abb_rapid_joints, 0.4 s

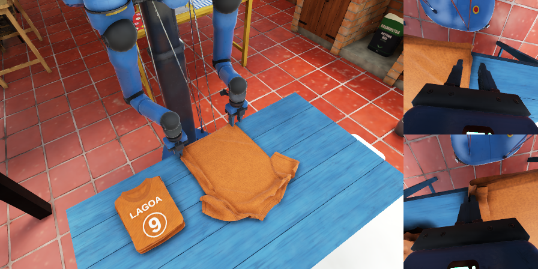R joints -11 -24 133 0 -110 11, 277 -178 802, 0 0 -100, 1 100 0, 3. L joints -21 -21 134 0 -113 21, 276 140 817, 0 0 -100, 0 100 0, 37. Torso joints 638. Base. Camera 863 -331 1676, -56 27 -79, 51 86 -7
T_ROB_R: MoveAbsJ [-10.7,-23.5,133.0,0.1,-109.5,11.1], vmax, fine, tool0;
T_ROB_R: g_MoveTo 2.6;
T_ROB_L: MoveAbsJ [-21.0,-21.3,134.3,0.0,-112.9,20.8], vmax, fine, tool0;
T_ROB_L: g_MoveTo 37.0;
Set_torso [638.2];
Set_base [0.0,0.0,0.0];

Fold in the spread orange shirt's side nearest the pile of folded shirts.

T_ROB_R: g_MoveTo 0.0;
T_ROB_L: MoveAbsJ [-20.9,-22.0,131.9,-0.1,-110.0,20.6], vmax, fine, tool0;
Set_base [-0.1,0.1,0.0];
